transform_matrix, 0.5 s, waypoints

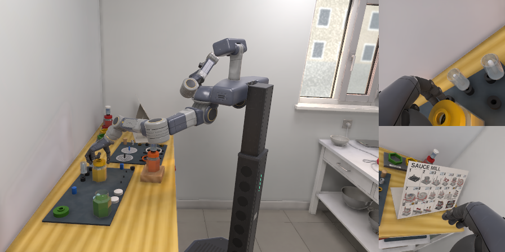R 416 -264 402, 0 0 -100, 100 0 0, 96, tips 15 -12 123, 21 106 124, 4 106 125, -13 107 122, -28 104 102. L 519 470 110, 0 0 -100, -81 -59 0, 67, tips 15 -6 125, 23 -88 125, 6 -87 125, -10 -40 66, -21 -39 59. Base. Camera -525 1395 739, 48 -83 -30, -86 -51 6
right matrix: 0.000 1.000 -0.002 0.416 1.000 0.000 -0.002 -0.264 -0.002 -0.002 -1.000 0.402; gripper: 0.096; thumb: 0.015 -0.012 0.123; index: 0.021 0.106 0.124; middle: 0.004 0.106 0.125; ring: -0.013 0.107 0.122; little: -0.028 0.104 0.102
left matrix: 0.592 -0.806 -0.002 0.519 -0.806 -0.592 -0.001 0.470 -0.001 0.002 -1.000 0.110; gripper: 0.067; thumb: 0.015 -0.006 0.125; index: 0.023 -0.088 0.125; middle: 0.006 -0.087 0.125; ring: -0.010 -0.040 0.066; little: -0.021 -0.039 0.059
base: 0.000 0.000 0.000

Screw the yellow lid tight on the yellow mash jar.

right matrix: 0.000 1.000 -0.003 0.416 1.000 0.000 0.000 -0.264 0.000 -0.003 -1.000 0.402
left matrix: 0.998 0.065 0.006 0.521 0.065 -0.998 0.001 0.470 0.006 -0.001 -1.000 0.110; gripper: 0.068; thumb: 0.015 -0.005 0.125; little: -0.022 -0.039 0.059
